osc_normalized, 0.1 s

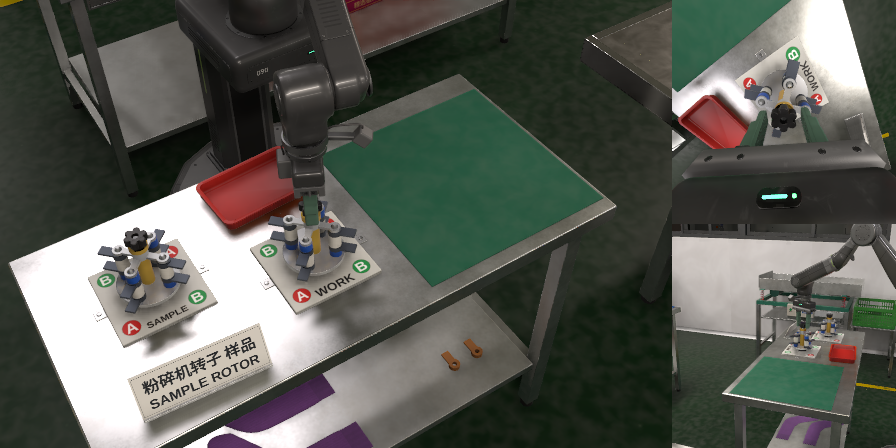R 628 -226 849, 0 0 -100, 88 -47 0, 47. Base. Camera 1450 -664 1802, -59 35 -73, 54 84 -3

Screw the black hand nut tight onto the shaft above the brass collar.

[-0.002, -0.001, -0.002, 0.001, 0.000, 0.351, 0.14, 0.000, 0.000, 0.000]
